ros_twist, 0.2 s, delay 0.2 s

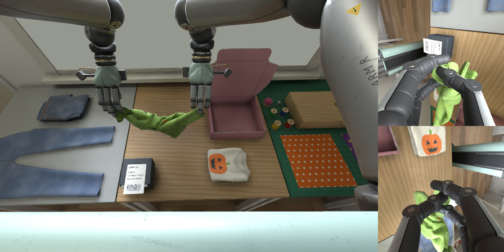R 499 -37 286, -52 0 -86, -86 0 52, 0, tips 0 3 141, 23 -7 141, 0 17 150, -23 -7 140. L 490 254 282, -53 0 -85, 85 1 -53, 0, tips 0 0 141, 23 5 141, 0 -16 149, -23 4 141. Base. Head 0 57. Camera 126 1 748, 54 0 -84, 0 -100 0

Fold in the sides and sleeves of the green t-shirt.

right_twist: {linear: {x: 0.000, y: 0.000, z: 0.000}, angular: {x: 0.00, y: 0.00, z: 0.00}}
right_gripper: {position: 0.000}
right_thumb: {thumb_x: 0.000, thumb_y: 0.000, thumb_z: 0.000}
right_index: {index_x: 0.000, index_y: 0.000, index_z: 0.000}
right_middle: {middle_x: 0.000, middle_y: 0.000, middle_z: 0.000}
right_ring: {ring_x: 0.000, ring_y: 0.000, ring_z: 0.000}
left_twist: {linear: {x: 0.004, y: -0.001, z: 0.000}, angular: {x: 0.00, y: 0.00, z: 0.00}}
left_gripper: {position: 0.000}
left_thumb: {thumb_x: 0.000, thumb_y: 0.000, thumb_z: 0.000}
left_index: {index_x: 0.000, index_y: 0.000, index_z: 0.000}
left_middle: {middle_x: 0.000, middle_y: 0.000, middle_z: 0.000}
left_ring: {ring_x: 0.000, ring_y: 0.000, ring_z: 0.000}
cmd_vel: {linear: {x: 0.000, y: 0.000}, angular: {z: 0.00}}
head: {pan: 0.00, tilt: 0.00}
